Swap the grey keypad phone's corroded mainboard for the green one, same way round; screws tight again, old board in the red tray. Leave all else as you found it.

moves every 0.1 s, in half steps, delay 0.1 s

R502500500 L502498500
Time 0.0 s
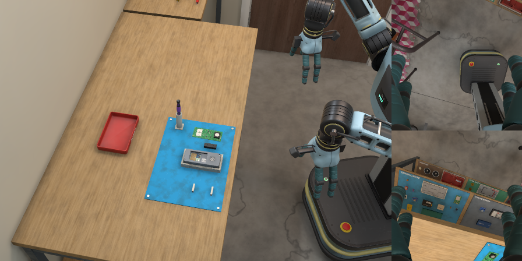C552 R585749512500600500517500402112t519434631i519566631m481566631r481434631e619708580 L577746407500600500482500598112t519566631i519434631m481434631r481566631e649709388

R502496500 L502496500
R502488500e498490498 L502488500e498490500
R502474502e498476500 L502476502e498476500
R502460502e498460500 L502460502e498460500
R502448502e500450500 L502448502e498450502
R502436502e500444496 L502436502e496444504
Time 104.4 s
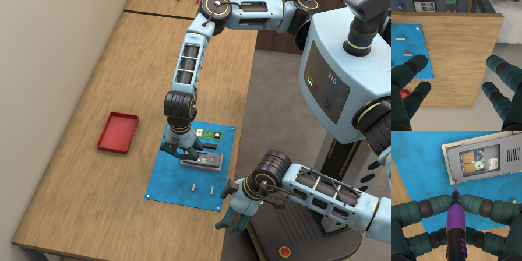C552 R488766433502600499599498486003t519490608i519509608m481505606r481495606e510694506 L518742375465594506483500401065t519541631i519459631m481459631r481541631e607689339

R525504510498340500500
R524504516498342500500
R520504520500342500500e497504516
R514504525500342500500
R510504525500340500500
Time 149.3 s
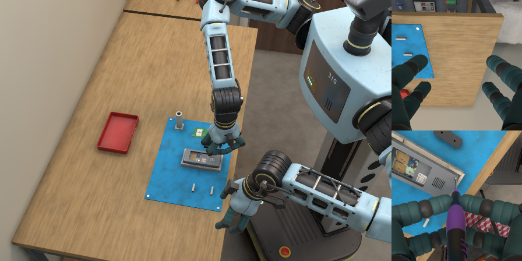C552 R519766439501600500584499554003t519490608i519509608m481505606r481495606e513680509 L518742375465594506483500401065t519541631i519459631m481459631r481541631e607688339

R516504523500342500500i502483485e492520519
R510504525500342500500i502483485e492518523
R506504528500342500500i502483485e492520525
R500504526500342498500i502483485e492520527
R494504527500342498500i502483485e493520529
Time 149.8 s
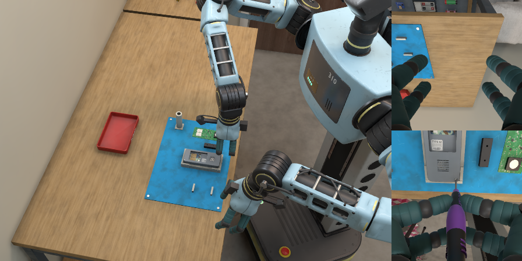C552 R521766443500600501492499600003t519490608i519509608m481505606r481495606e511684514 L518742375465594506483500402065t519541631i519459631m481459631r481541631e607689339

R490504525500342498500i502483485e494520525
R486504521500342498500i502483485e494520525
R481504518500340500500i502483485e494522523
R479504514500340500500i502483485e495518516
R477504508500342500500i502483485e495518512
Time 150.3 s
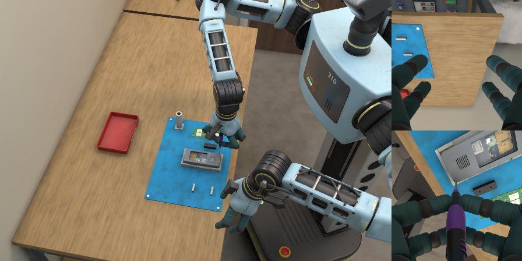C552 R518766447499600501408499538003t519490608i519509608m481505606r481495606e510687519 L518741375465594506483500402065t519541631i519459631m481459631r481541631e607689339

R476504504500342500500i502483485e497516506
R478504498500342500500i502483485
R479504492500342500500i502483485
R481504488500342500500i502483485
R482504483500342500500i502483484
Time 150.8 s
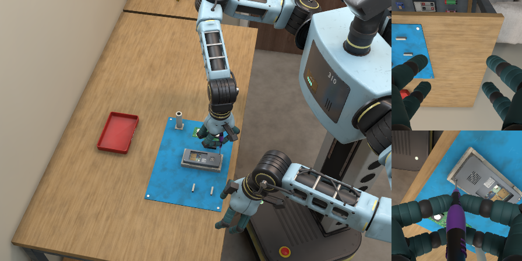C552 R513766446498600500423499436003t519490608i519509608m481505606r481495606e509690520 L518742375465594506483500401065t519541631i519459631m481459631r481541631e607688339

R489504485500364500500i502483485
R493504491500410500500i502483485e499506488
R498504496500454500500i502483485
R500504500i502483485
Ri502483484
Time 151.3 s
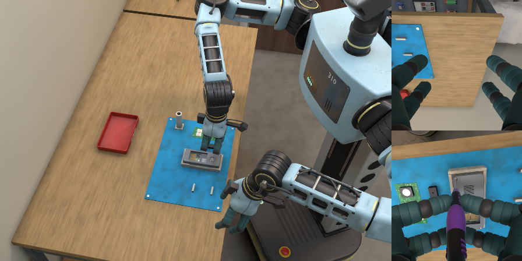C552 R511766444499600499474499403003t519490608i519509608m481505606r481495606e509692518 L518742375465594506483500401065t519541631i519459631m481459631r481541631e607689339

Ri502483484
Ri502483485
R502498502i502483485
R502490502500502502500i502483485
R502488504500512502500i502483484
R503490506500528502500i502483484
R505494512500566500500i502483484
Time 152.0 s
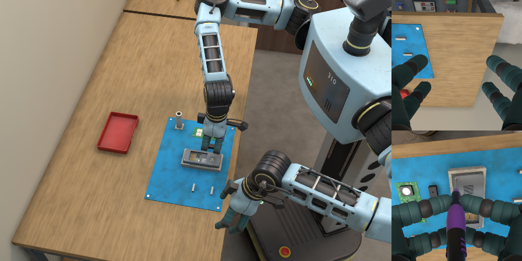C552 R511765444499600499472499404003t519490608i519509608m481505606r481495606e509691519 L518742375465594506483500402065t519541631i519459631m481459631r481541631e607689339

R510496517500606500500i502483484
R514496519500634500500i502483484
R520496518500648500500i502483484e505482506
R521496514500652500500i502483484e504482502
R525496510500654500500i502483484e506478495
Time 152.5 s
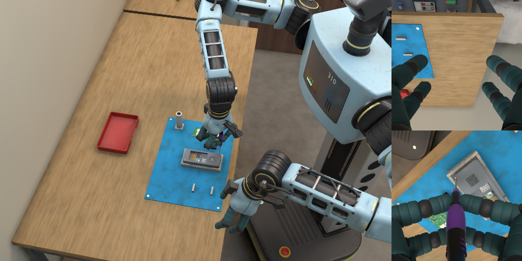C552 R513764447499600500413499451003t519490608i519509608m481505606r481495606e510688520 L518742375465594506483500401065t519541631i519459631m481459631r481541631e607689339

R524496504500654500500i502483484e505478490
R524496500502654500500i502483484
R524494494500654500500i502483484
R523496490500654500500i502483484
R519496486500654500500i502483484
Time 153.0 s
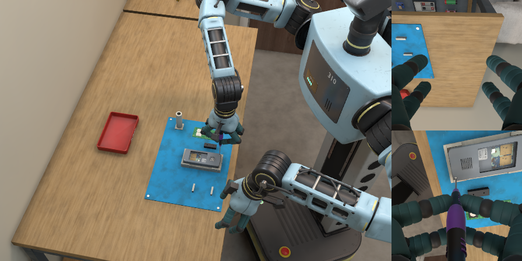C552 R518763446500600502415499553003t519490608i519509608m481505606r481495606e511684518 L518742375465594506483500401065t519541631i519459631m481459631r481541631e607688339

R515498483500654500500i502483484e508478473
R510498479500656500500i502483484
R504498478500656500500i502483484
R500500478500656500500i502483484
R494498478500654500500i502483484
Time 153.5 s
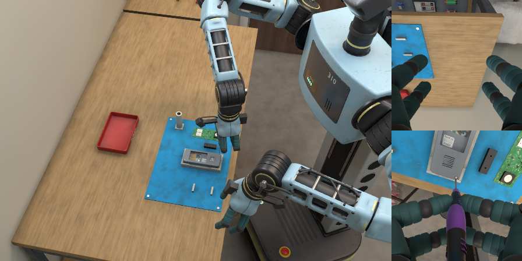C552 R520763442501600501507499600003t519490608i519509608m481505606r481495606e512681513 L518742375465594506483500401065t519541631i519459631m481459631r481541631e607689339

R490498481500654502500i502483484
R486498483500654502500i502483484e512476475
R481498488500654502500i502483484e514474479
R479500492500654500500i502483484e514474481
R478500498500654500500i502483484
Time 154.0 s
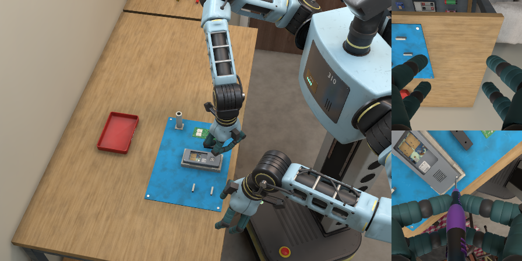C552 R518763438501600500591499542003t519490608i519509608m481505606r481495606e515676508 L518742375465594506483500401065t519541631i519459631m481459631r481541631e607689339

R476500502500654500500i502483484
R477498508500654502500i502483484
R479498512500654502500i502483484
R483498516500654500500i502483484
R486498519500650500500i502483484
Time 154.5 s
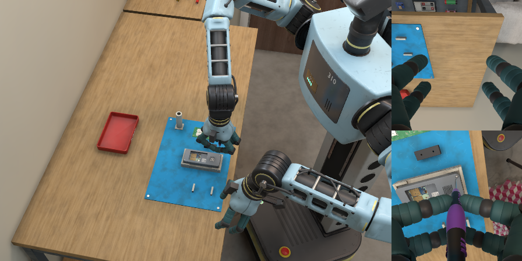C552 R513763439500600499580500440003t519490608i519509608m481505606r481495606e518670506 L518742375465594506483500401065t519541631i519459631m481459631r481541631e607689339

R489498517500612500500i502483484
Ri502483484
R499498506500526500500i502483484
Ri502483484
Ri502483484
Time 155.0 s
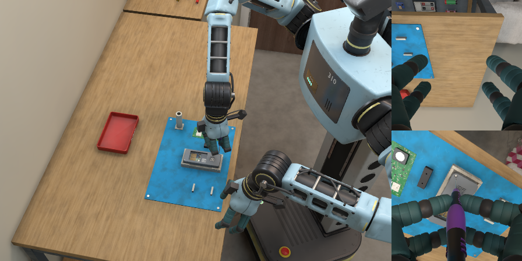C552 R511763441499600499532499405003t519490608i519509608m481505606r481495606e520667506 L518742375465594506483500401065t519541631i519459631m481459631r481541631e607689339

R502500502i502483484
Ri502483484
R502502502i502483484
R504506504i502483484
R504510504i502483484
R504510504i502483484
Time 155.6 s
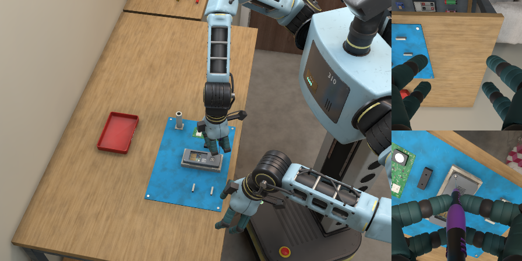C552 R511764441500600499532499405003t519490608i519509608m481505606r481495606e520667506 L518742375465594506483500401065t519541631i519459631m481459631r481541631e607689339

R502510504i502483484
Ri502483484
R500508502i502483484
R500508502i502483484
R500508502i502483484
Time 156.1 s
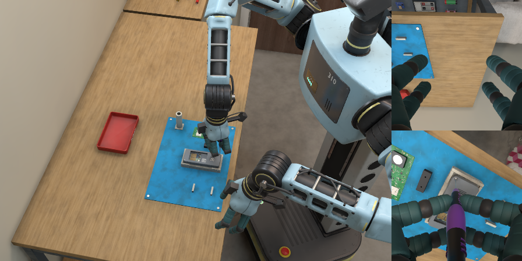C552 R511766441500600499532499405003t519490608i519509608m481505606r481495606e519668505 L518742375465594506483500401065t519541631i519459631m481459631r481541631e607689339

Ri502483484
Ri502483485
Ri502483485
Ri502483485
Ri502483485
Ri502483485
Ri502483485
Ri502483485
Ri502483485
Ri502483485
R502504502500496502500i502483485
R506504497500458502500i502483485
R509504491498410500500i502483485
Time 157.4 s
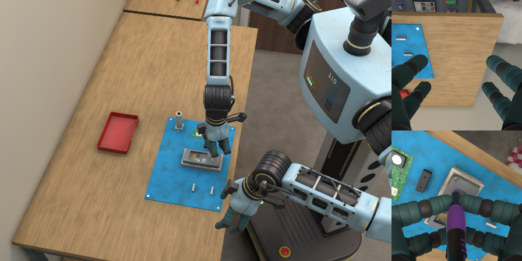C552 R511766441500600499533499406003t519490608i519509608m481505606r481495606e519669505 L518742375465594506483500401065t519541631i519459631m481459631r481541631e607689339

R515504487498370500500i502483485
R519506488498350500500i502483485
R523504490498344500500i502483485
R526504496500342500500i502483485e484530503
R526504500500342500500i502483485e486526505
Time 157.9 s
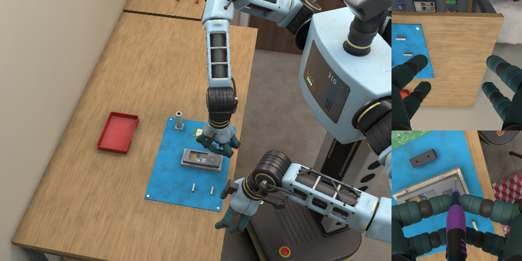C552 R515766438501600499594499467003t519490608i519509608m481505606r481495606e515675506 L518742375465594506483500401065t519541631i519459631m481459631r481541631e607689339

R527504506500342500500i502483485
R523504512498342500500i502483485
R522504516498342500500i502483485
R518504520498342498500i502483485
R514506523500342500500i502483485
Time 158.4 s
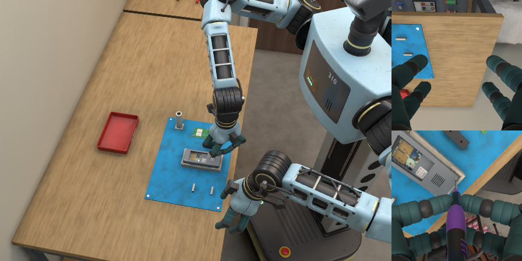C552 R519766439501600500573499568003t519490608i519509608m481505606r481495606e513679509 L518742375465594506483500402065t519541631i519459631m481459631r481541631e607688339

R508504525500342500500i502483485e490520525
R504504528500342500500i502483485e492518525
R498504526500342498500i502483485e492518527
R494504527500342498500i502483485e492520527
R488504523500342498500i502483485
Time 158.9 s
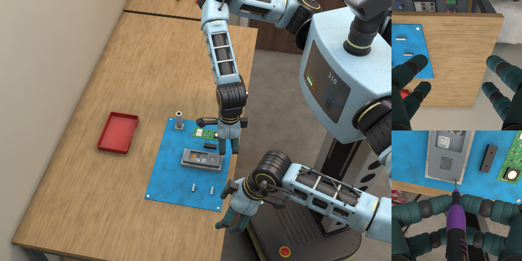C552 R520766444500600501474499596003t519490608i519509608m481505606r481495606e511683515 L518742375465594506483500401065t519541631i519459631m481459631r481541631e607689339

R484504522500342500500i502483485
R481504516500342500500i502483485
R479506512500342500500i503483485
R477504508500342500500i503483485e495520512
R476504502500342500500i503483485e497516506
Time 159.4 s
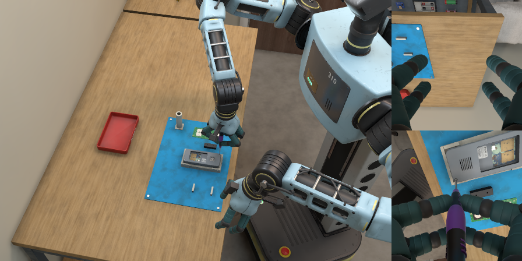C552 R517766447499600501402499521003t519490608i519509608m481505606r481495606e510687519 L518742375465594506483500402065t519541631i519459631m481459631r481541631e607688339

R478504496502342500500i503483485e496516500
R479504492502342500500i503483485e495518494
R483504485502342500500i503483485e495518490
R484506483500346500500i503483485e497516484
R491506487500384500500i503483485e497514488
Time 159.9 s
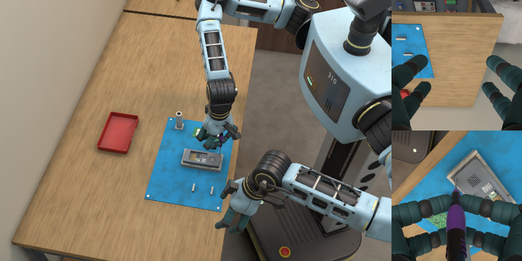C552 R512766445499600500436499423003t519490608i519509608m481505606r481495606e509690519 L518742375465594506483500401065t519541631i519459631m481459631r481541631e607688339

Ri503483485
Ri503483485
Ri503483485
Ri503483485
Ri503483485
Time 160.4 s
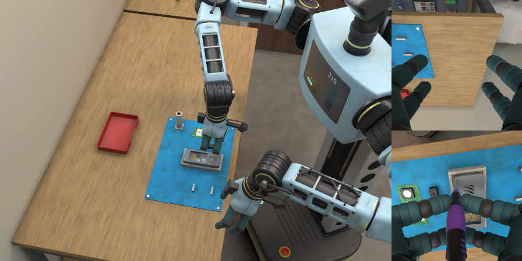C552 R511766444499600499471499404003t519490608i519509608m481505606r481495606e509691518 L518742375465594506483500401065t519541631i519459631m481459631r481541631e607688339

Ri503483485
Ri503483485
R500504502i503483485
R500498502i503483485
R500490504i503483485
R502490504500510502500i503483485
R503490506500528502500i503483484
R507494511500566500500i503483484
R512494517500606500500i503483484
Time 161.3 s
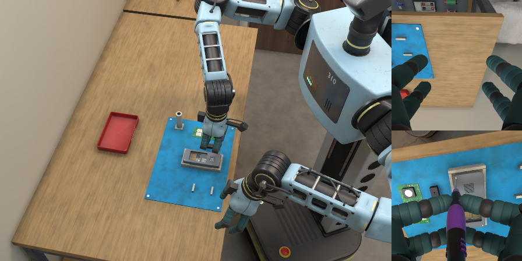C552 R511765444499600500463499407003t519490608i519509608m481505606r481495606e509690519 L518742375465594506483500402065t519541631i519459631m481459631r481541631e607688339

R516496519500634500500i503483484e505482506
R520496516500648500500i503483484
R521496512500652500500i503483484
R525496510500654500500i503483484
R524496504500654500500i503483484e505480491
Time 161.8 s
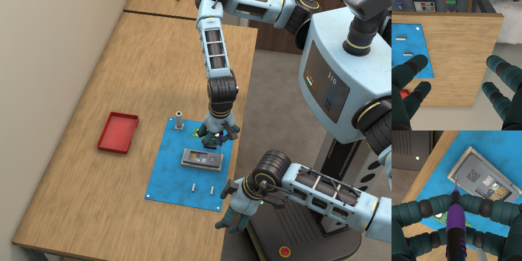C552 R515764447499600501403499474003t519490608i519509608m481505606r481495606e510686520 L518742375465594506483500401065t519541631i519459631m481459631r481541631e607688339

R526496498500654500500i503483484e507476485
R524496494500654500500i503483484
R521496488500654500500i503483484
R517496484500654500500i503483484
R513498483500654500500i503483484e507480471
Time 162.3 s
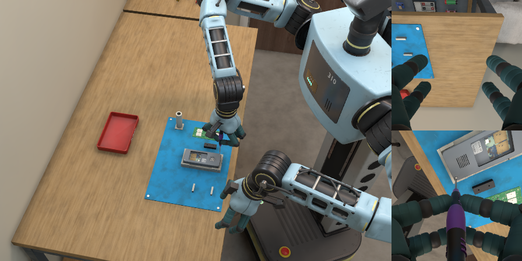C552 R519763446500600501431499572003t519490608i519509608m481505606r481495606e511682517 L518742375465594506483500401065t519541631i519459631m481459631r481541631e607689339

R508498479500656500500i503483484e509478469
R504498478500656500500i503483484e511476469
R500498478500654500500i503483484
R494498478500654500500i503483484
R490500483500654500500i503483484
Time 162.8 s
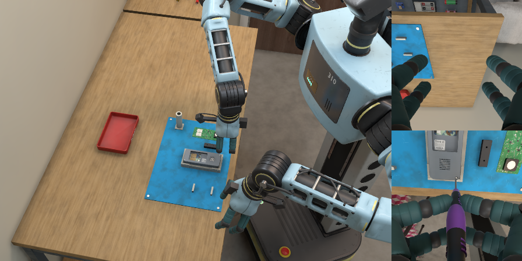C552 R520763441501600501531499595003t519490608i519509608m481505606r481495606e514678511 L518742375465594506483500401065t519541631i519459631m481459631r481541631e607689339

R485500485500654500500i503483484
R481498490500654500500i503483484e514476477
R477498492500654500500i503483484
R478498498500654502500i503483484
R478498502500654502500i503483484
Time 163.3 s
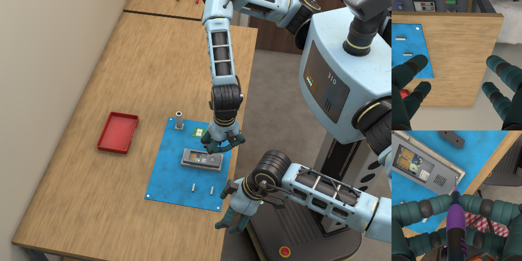C552 R517763438501600499598499518003t519490608i519509608m481505606r481495606e516673507 L518742375465594506483500401065t519541631i519459631m481459631r481541631e607688339

R479498508500654500500i503483484
R479498512500654500500i503483484
R481500518500654500500i503483484e527464486
R486500519500650500500i503483484
R491498517500612500500i503483484
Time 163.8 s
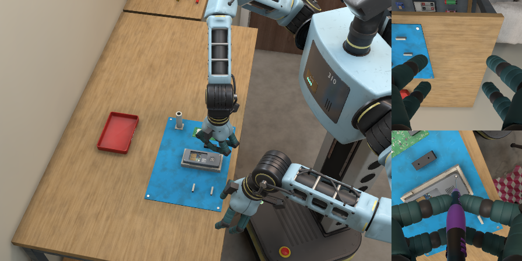C552 R512763440500600499563499422003t519490608i519509608m481505606r481495606e521666504 L518742375465594506483500401065t519541631i519459631m481459631r481541631e607689339

R495498512500566500500i503483484
R499498506i503483484
Ri503483484
Ri503483484
Ri503483484
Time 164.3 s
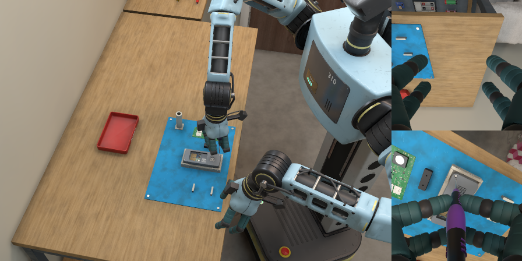C552 R511763441499600499528499404003t519490608i519509608m481505606r481495606e523664503 L518742375465594506483500401065t519541631i519459631m481459631r481541631e607689339

R502502504i503483484
R504506504i503483484
R504510504i503483484
R502510504i503483484
R502510502i503483484
Ri503483484
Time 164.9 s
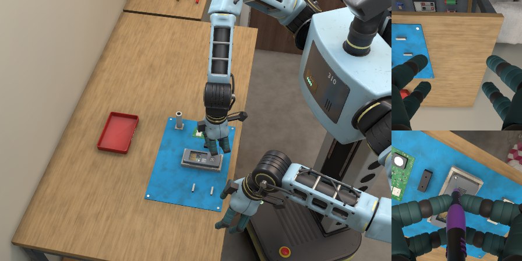C552 R511765441499600499528499404003t519490608i519509608m481505606r481495606e523664503 L518742375465594506483500401065t519541631i519459631m481459631r481541631e607689339

R502506502i503483484
R500508504i503483484
R500508504i503483484
Ri503483484
Ri503483485
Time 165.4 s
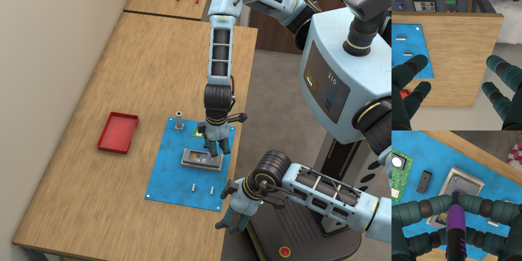C552 R511766441499600499528499404003t519490608i519509608m481505606r481495606e522665502 L518742375465594506483500401065t519541631i519459631m481459631r481541631e607689339

Ri503483485
Ri503483485
Ri503483485
Ri503483485
Ri503483485
R502504502500496502500i503483485
R506504495500456502500i503483485
R509504489500410500500i503483485
R513504487500370500500i503483485
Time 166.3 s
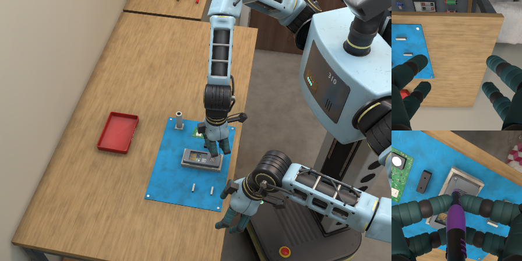C552 R512766441499600499539499408003t519490608i519509608m481505606r481495606e521666503 L518742375465594506483500401065t519541631i519459631m481459631r481541631e607689339

R517506486500352500500i503483485
R521504490498344500500i503483485
R524504494498342500500i503483485
R526504500498342500500i503483485
R525504506498342500500i503483485
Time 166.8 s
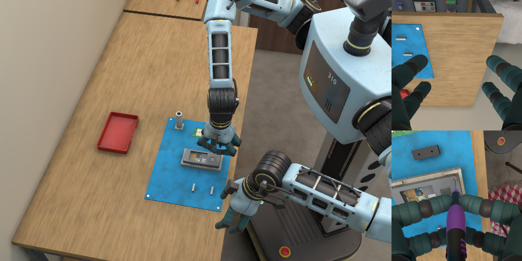C552 R515766438501600499599499484003t519490608i519509608m481505606r481495606e516673505 L518742375465594506483500401065t519541631i519459631m481459631r481541631e607689339

R525504510498342500500i503483485
R521504514498342500500i503483485e485526517
R520504518500344500500i503483485e488522519
R514506523500344500500i503483485e488520523
R510504525500342500500i503483485
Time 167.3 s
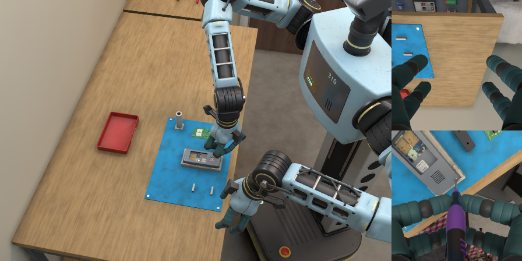C552 R520766440501600500560499580003t519490608i519509608m481505606r481495606e514678509 L518742375465594506483500402065t519541631i519459631m481459631r481541631e607689339

R504504528500342498500i503483485
R500504526500342498500i503483485
R494504527500342498500i503483485
R490504525500342498500i503483485e491522529
R486504521500342498500i503483485e492520527
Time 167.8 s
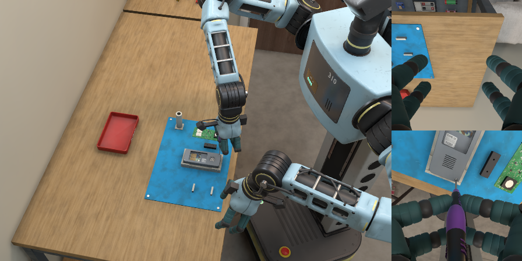C552 R520766445500600501457499590003t519490608i519509608m481505606r481495606e511683515 L518742375465594506483500402065t519541631i519459631m481459631r481541631e607689339

R481504518500342498500i503483485e494518523
R479504514500342500500i503483485e494522519
R477504510500342500500i503483485e493524517
R476504504500342500500i503483485e495520509
R478504498502342500500i503483485
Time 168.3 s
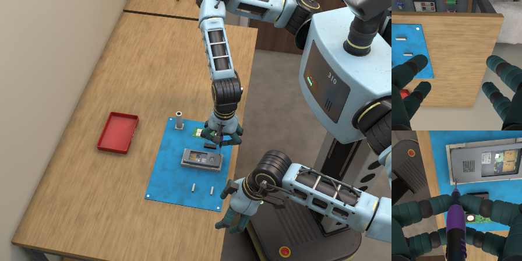C552 R516766447499600500400499504003t519490608i519509608m481505606r481495606e510686519 L518742375465594506483500401065t519541631i519459631m481459631r481541631e607689339

R479504494500342500500i503483485
R481504488500342500500i503483485
R483504485500348500500i503483485
R489504489500386500500i503483485
Ri503483485
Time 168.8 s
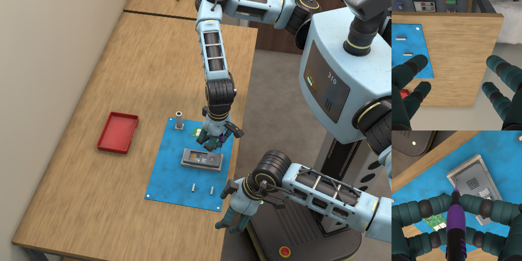C552 R512766445499600499448499414003t519490608i519509608m481505606r481495606e509690519 L518742375465594506483500401065t519541631i519459631m481459631r481541631e607689339

R500504500500472502500i503483485
Ri503483485
Ri503483485
R500504502i503483485
Ri503483485
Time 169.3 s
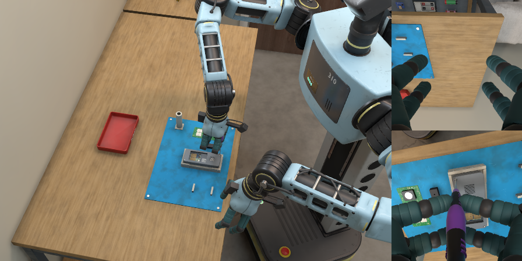C552 R512766444499600499466499406003t519490608i519509608m481505606r481495606e509691519 L518742375465594506483500401065t519541631i519459631m481459631r481541631e607689339

Ri503483485
Ri503483485
R500502502i503483485
R500500502i503483485
R500498502i503483485
R496498504i503483485e502494496
R494498505i503483485
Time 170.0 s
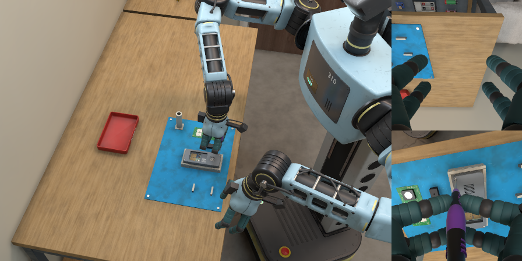C552 R511766444499600499466499406003t519490608i519509608m481505606r481495606e509690518 L518742375465594506483500401065t519541631i519459631m481459631r481541631e607689339

R490498505i503483484
R492498505i503483484
R494494505i503483484
R496494504500510500500i503483484
R501494506500524500500i503483484
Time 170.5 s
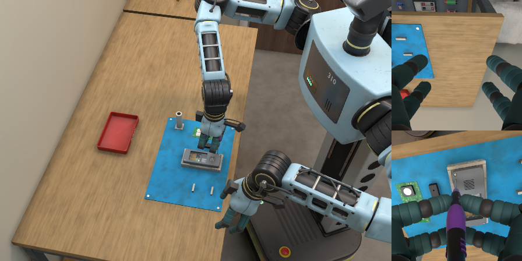C552 R510765445499600499465499406003t519490608i519509608m481505606r481495606e509690519 L518742375465594506483500402065t519541631i519459631m481459631r481541631e607689339

R507496509500558500500i503483484
R511496515500598500500i503483484
R518496517500630500500i503483484e504482504
R522496516500646500500i503483484e505480506
R525496512500652500500i503483484e506476497
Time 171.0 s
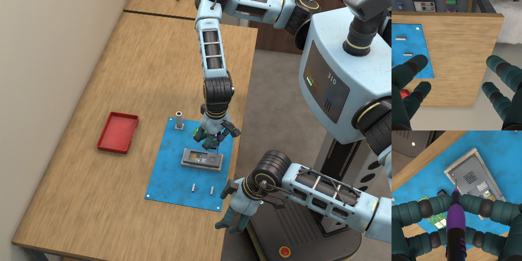C552 R512764447499600500416499446003t519490608i519509608m481505606r481495606e510687520 L518742375465594506483500401065t519541631i519459631m481459631r481541631e607689339

R527494508500654500500i503483484e506478495
R526494504500654500500i503483484e505480491
R526494498500654500500i503483484e507478485
R525496492500654500500i503483484e506478481
R523496488500654500500i503483484e508476477
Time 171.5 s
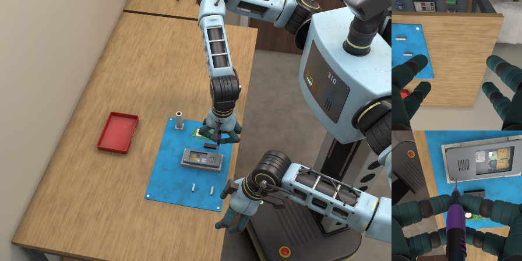C552 R517764447499600501412499548003t519490608i519509608m481505606r481495606e511683518 L518742375465594506483500401065t519541631i519459631m481459631r481541631e607689339

R521496484500654500500i503483484
R516496480500654500500i503483484
R510498479500654500500i503483484
R506498477500654500500i503483484e511478469
R500498478500654500500i503483484e513476469
